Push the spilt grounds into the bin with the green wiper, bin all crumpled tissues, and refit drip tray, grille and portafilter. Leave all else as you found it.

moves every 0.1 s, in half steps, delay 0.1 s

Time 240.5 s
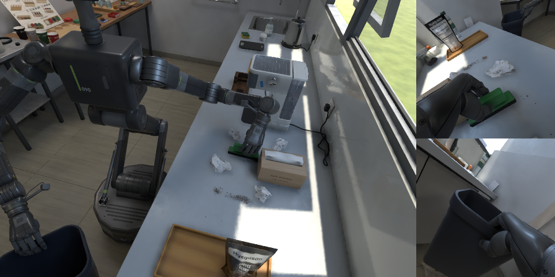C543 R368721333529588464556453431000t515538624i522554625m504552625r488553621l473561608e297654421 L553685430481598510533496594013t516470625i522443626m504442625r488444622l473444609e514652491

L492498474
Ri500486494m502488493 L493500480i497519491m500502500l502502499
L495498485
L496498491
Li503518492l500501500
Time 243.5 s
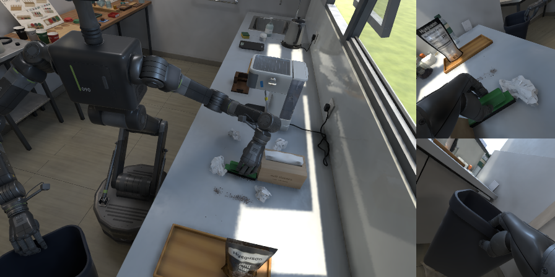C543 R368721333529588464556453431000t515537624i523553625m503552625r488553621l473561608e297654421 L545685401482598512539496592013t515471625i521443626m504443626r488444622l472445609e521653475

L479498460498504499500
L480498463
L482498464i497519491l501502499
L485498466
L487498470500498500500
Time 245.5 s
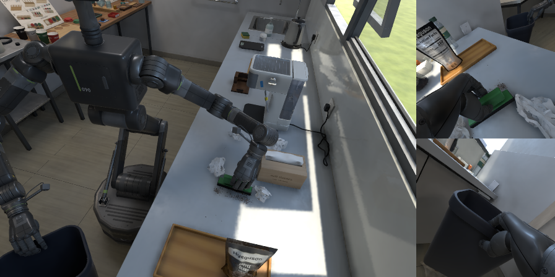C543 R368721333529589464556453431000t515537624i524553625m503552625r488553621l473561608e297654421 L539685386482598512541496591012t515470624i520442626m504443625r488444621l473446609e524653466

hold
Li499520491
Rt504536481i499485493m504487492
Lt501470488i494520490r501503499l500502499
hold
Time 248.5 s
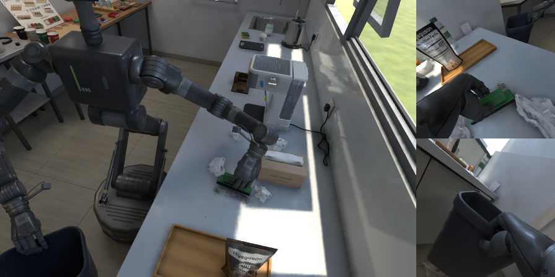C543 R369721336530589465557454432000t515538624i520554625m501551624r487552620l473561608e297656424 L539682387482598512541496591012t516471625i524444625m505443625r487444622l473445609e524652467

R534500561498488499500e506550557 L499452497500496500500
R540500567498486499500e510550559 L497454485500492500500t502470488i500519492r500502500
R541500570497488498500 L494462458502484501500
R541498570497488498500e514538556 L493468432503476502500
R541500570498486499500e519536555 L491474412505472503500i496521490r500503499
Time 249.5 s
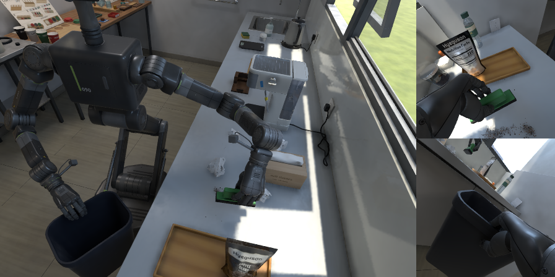C543 R391724373535590474573456447000t516537624i521553625m509551625r488552620l473561608e304676453 L536666353476596510503490599012t516471625i522444625m504443625r488444622l473446609e535634444

R541500570499486497500e507510527 L512476424503464502500t503469488i500518493r500502499
R539500569499486497500m498494496r501495498e512510528 L529474445502464501500
R539500569499486497500i500485493m500490494e519514534 L544474468503466499500
R536500565501488498500e523514536 L556472484504468500500e500466479
R535498564501488498500e517512531 L563472490504468500500t502472489i501521491l499500500e493504475
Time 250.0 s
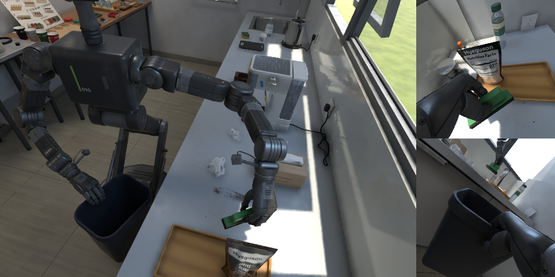C543 R402725391537590479579457456000t514538624i522553625m505553625r488554621l473561608e308680463 L544660337472596506471486595012t516469624i519441626m504442625r488445622l473446609e537616434

R538500566499488497500t503535481i497484492r501494497e515508527 L567470488504466500500
R537500563499488497500e514506524 L564472489504466500500
R533500556499490497500i495483492r501493497e512504519 L558470487504468500500
R523498544499492497500t504536481i493483491m500491495e509504512 L546476492504474500500
R515498527499494497500e508504507 L529482494504482500500
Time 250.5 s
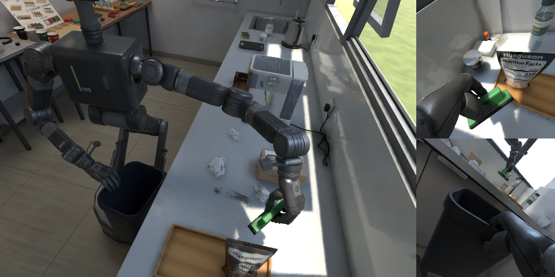C543 R412726408538591484584458464001t513537624i523552624m505553625r488555621l473562609e312682470 L561653335469595501444481581012t515469624i518441626m504442625r488445622l472446609e533620424

R506496513i500487495e503502502 L514490496
Ri501489496m501490495e501500498
hold
R497496501t506536482i499486494
R497496501499500497500 L499496502498498499500
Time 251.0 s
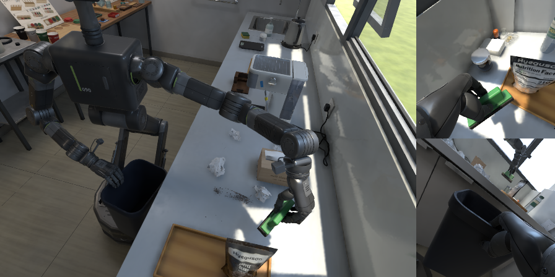C543 R414726411539591485584459466001t513537624i520554625m505552625r488553621l473562608e312682470 L564652334469595501440480577012t515469624i518441626m504442625r488445622l472446609e532621421

Rm500492495
L497496501500500500500
hold
hold
hold
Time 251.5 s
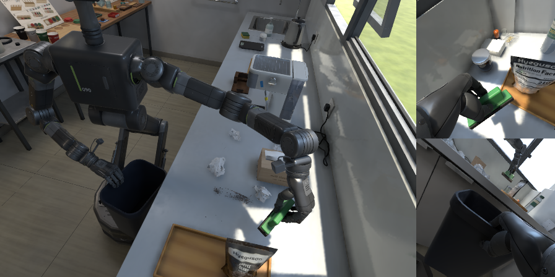C543 R413726411539591485584459466000t514538624i520554625m505553625r488553621l473562608e312682470 L565652334469595500439480577012t515469624i518441626m504442625r488445622l472446609e533621422

B499494505
B498482516
B497467530
Rt506535481r500494497 Lt501472489 B496455540
B496446548
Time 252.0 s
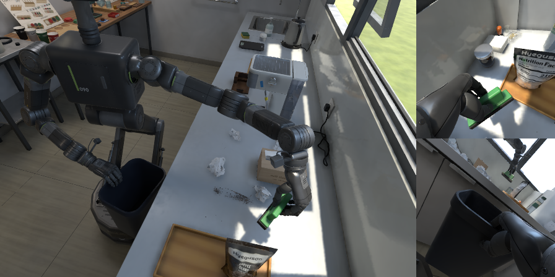C543 R408726413539591488587459471000t514538624i520554625m505553625r488553621l473562608e299682465 L564652346469595499435480573012t515469624i518441626m504442625r488445622l472446609e524620435

B496442551
B496443550
B496449545
B497459537
B498472526
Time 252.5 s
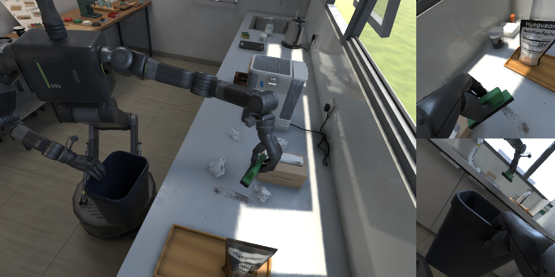C543 R387726420541591495590458487000t514538624i520554625m505553625r487552621l473561608e273682452 L551651383470595493423481560012t515469624i518441626m504442625r488445622l472446609e498621461

B499486513
hold
R504496500 L507504500t501473489i502522490r500501500
hold
hold
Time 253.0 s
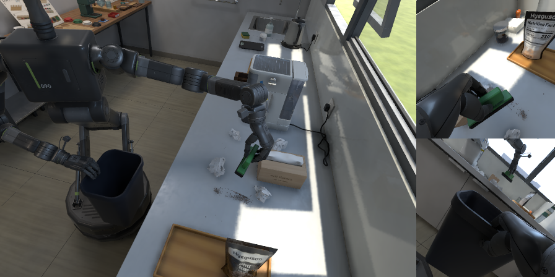C543 R384726421541591497591459490000t514538624i520554625m505553625r487552621l473561608e270682450 L550652389470595492421480557012t515469624i520442626m504442625r488444622l472445609e495621464

Li498519491r500503499
Rt507535482m500492496
hold
hold
Lt504472489i504521491m500504498
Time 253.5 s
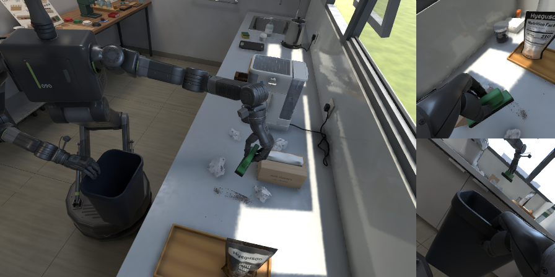C543 R383726421541591497591459490000t515538624i520554625m505553625r487552620l473561608e270682450 L550652389470595492421480557012t513470624i516442625m504442625r487444622l472445609e495621464

hold
hold
hold
Rr501494497
R498496499
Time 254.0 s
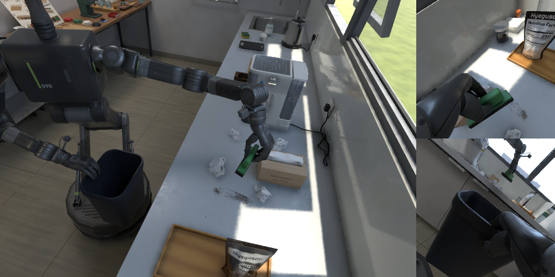C543 R383726421541591497591459490000t515538624i520554625m505552625r487552620l473561608e270682450 L550652389470595492421480557012t513470624i516442625m504443625r487444622l472446609e495621464

hold
hold
hold
hold
hold
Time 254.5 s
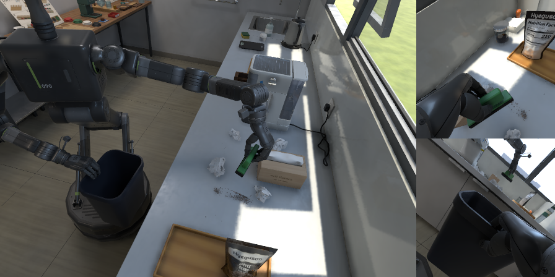C543 R383726421541591497591459490000t515538624i520554625m505552625r487551620l473561608e270682450 L550652389470595492421480557012t513470624i516442625m504443625r487444622l472446609e495621464

hold
hold
hold
hold
hold
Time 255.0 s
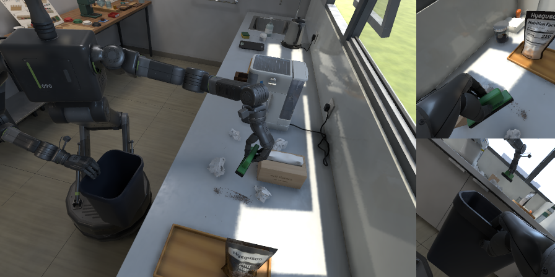C543 R383726421541591497591459490000t515538624i520554625m505552625r487551620l473561608e270682450 L550652389470595492421480557012t513470624i516442625m504443625r487444622l472446609e495621464

hold
hold
Lt505472490m500503499
hold
hold
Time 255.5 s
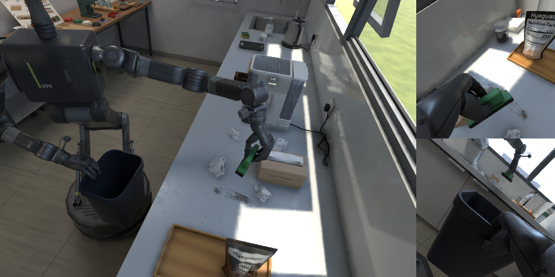C543 R383726421541591497591459490000t515538624i520554625m505552625r487551620l473561608e270682450 L550652389470595492421480557012t514470624i516442625m504443625r487445622l472446609e495621464

hold
hold
hold
hold
hold
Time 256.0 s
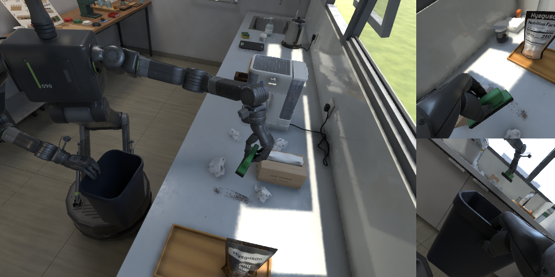C543 R383726421541591497591459490000t515538624i520554625m505552625r487551620l473561608e270682450 L550652389470595492421480557012t514470624i516442625m504442625r487445622l472446609e495621464

hold
hold
hold
hold
hold
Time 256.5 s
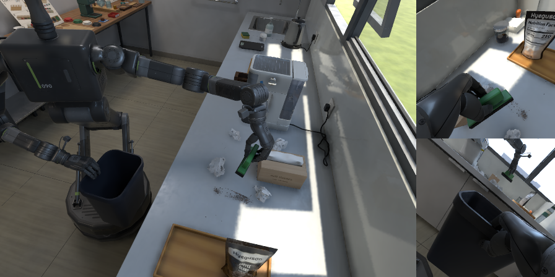C543 R383726421541591497591459490000t515538624i520554625m505552625r487551620l473561608e270682450 L550652389470595492421480557012t514470624i516442625m504442625r487445622l472446609e495621464

hold
hold
Rr502494497
hold
hold
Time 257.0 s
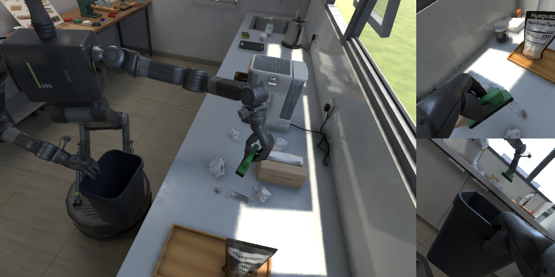C543 R383726421541591497591459490000t515538624i520554625m505552625r488551620l473561608e270682450 L550652389470595492421480557012t514470624i516442625m504442625r487445622l472446609e495621464

hold
hold
hold
hold
hold
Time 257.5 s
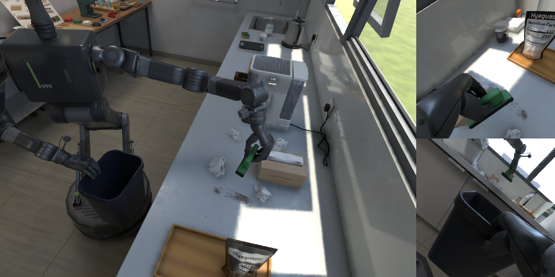C543 R383726421541591497591459490000t516538624i520554625m505552625r488550620l473561608e270682450 L550652389470595492421480557012t514470624i516442625m504442625r487445622l472446609e495621464

hold
hold
R505496499 L498504496499498497500
R512496495 L501512491498496496500
R521496491 L502522485499494495500
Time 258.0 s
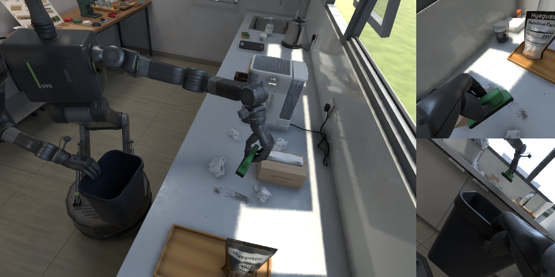C543 R384726421541591497591459490000t516538624i520554625m505552625r488550620l473561608e270682450 L550652389471595491420481557012t514470624i516442625m504442625r487445622l472446609e495621465

R529496489498500496500 L502532480498490492500
R532496488 L502538476496490491500
R532496488 L504538477494490490500
R530496487e533510491 L502536476497490489500
R530496487e535510492 L501538478497488489500
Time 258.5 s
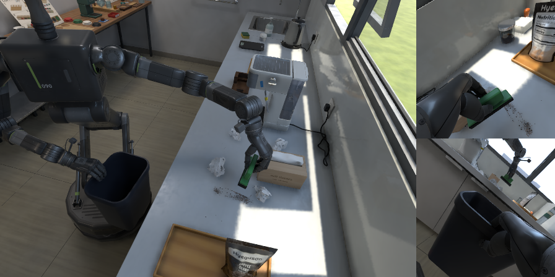C543 R393727418541591496591459491000t516538624i520554625m505552625r488550620l473561608e280686449 L552663383480597486414490550012t514470624i516442625m504443625r487445622l472446609e494626464

R529496489498502496500t505535482m499494497r500495497e537510503 L502538476494488490500i504520492m500504498
R531496490e541510512 L502538476496490491500
R531496490 L502538476497490489500i501518493l502501500
R531498490 L504538477495488488500i494507498m500503499r500504498l503503499
R530496487498500496500 L503538479496488491500
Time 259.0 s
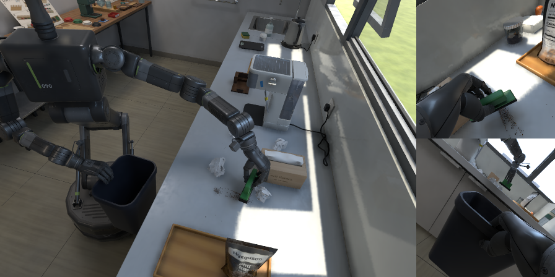C543 R402727415541591495590458490000t516538624i520555625m504552625r488549619l473561608e290688449 L554674376491598481409500541013t517472625i525444625m503443625r487444622l473445609e492632461

R529496489 L505534480496490491500i497513495l501502499
R531496490 L508526482498492492500t499474490i498520492r500502499l500499500
R531496490 L515516486499496495500
R532496488 L520508489
R532496488499502495500e531500486 L523502492
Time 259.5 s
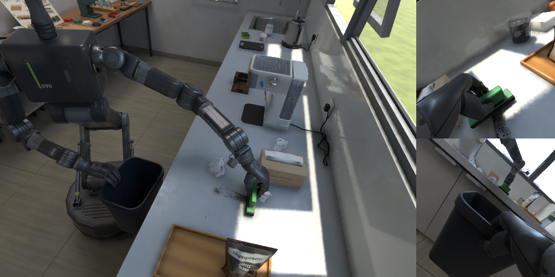C543 R411727412541591495590458490000t516538624i520555625m504552625r487550619l473561608e300689447 L557682371499597478406507534012t518468625i523440627m503442626r487444622l474445609e489636454

R529496489e531500486 L525498493t498475490i497519492l499500500
R528496491498500496500e532500488 L524498495
R531494490e534498489 L521500496
R531494490498500496500e535496488 L517500494
R531496490e531496486 L511502497t498475490i499520492l500501500
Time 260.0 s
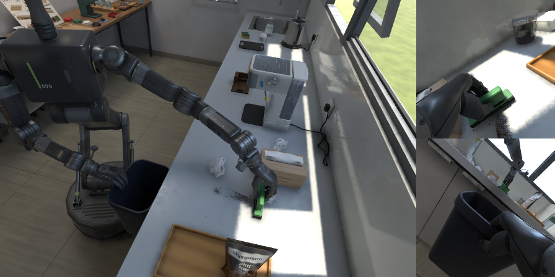C543 R420728409542591494590458490000t516538624i520555625m504552625r487550619l473561608e308689444 L564684369499598478406506534012t517468624i521440626m503442626r486444622l473445609e487634444

R528496491t504534482m501493496r501496498e526496478 L503504499t497475490l501501500
R523494492e518494476 L499502502
R515494495e512494479 L499500502
R505496499e505498487
R500496500498500496500e503500495
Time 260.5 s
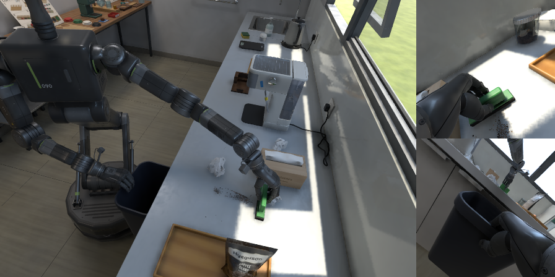C543 R426728407542591494590458490000t515538624i520555625m504552625r488550620l473561608e313687440 L566685369499597478406507534012t516469625i522441626m503442626r486444622l473444609e486634442

Re501500498
hold
hold
hold
hold
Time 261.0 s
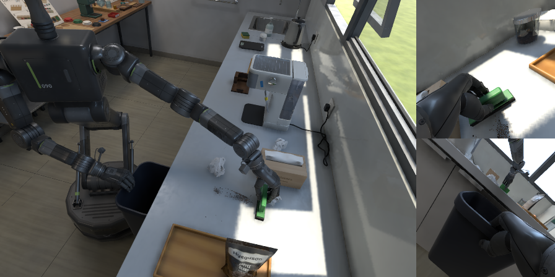C543 R427728407542590493590457491000t515538624i520555625m504552625r488550620l473561608e313687439 L566685369499597478406507534012t516469625i522441626m503442625r486444622l473444609e486634442

hold
hold
hold
hold
hold
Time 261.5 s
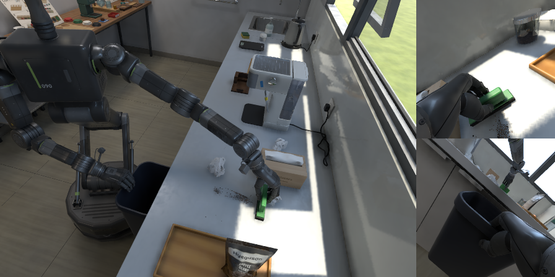C543 R427728407542590493590457491000t515538624i520555625m504552625r488550620l473561608e313687439 L566685369499597478406507534012t516469625i522441626m503442625r486444622l473444609e486634442

hold
hold
hold
Lt497474490r501504498
hold
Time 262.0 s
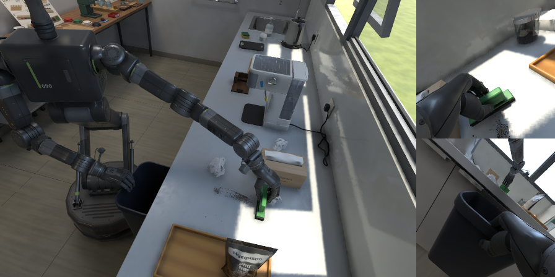C543 R427728407542590493590457491000t515538624i520555625m504552625r488550620l473561608e313687439 L566685369499597478406507534012t516469625i522441626m503442625r486444622l473444609e486634442

L494498503
L493500505500498500500
L486500513499496497500
L476500521500496496500
L464500526500496496500
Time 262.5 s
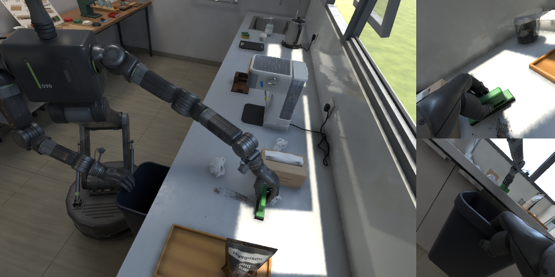C543 R427728407542590493590457490000t515538624i520555625m504552625r488550620l473561608e313687439 L564685370501597477406509533012t516469625i522441626m503442626r487443622l473444609e488636449

L455500525499498497500
L447500520
L444502514500500500500
L441502510
L442502508
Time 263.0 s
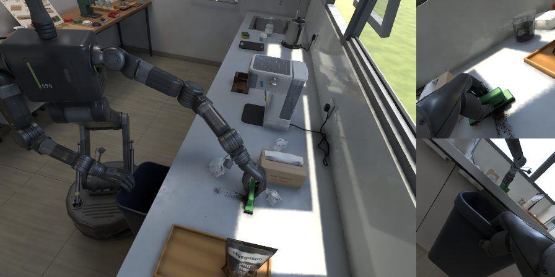C543 R427728407542590493590457491000t515538624i520555625m504552625r488550620l473561608e313687439 L553685375504597477406511531012t516469625i522441626m503442626r487443622l473444609e491636466

L440502507
L442502508
L442504508
L442504508t497474490i497520492m501505498r501504499l499502499
L442502508
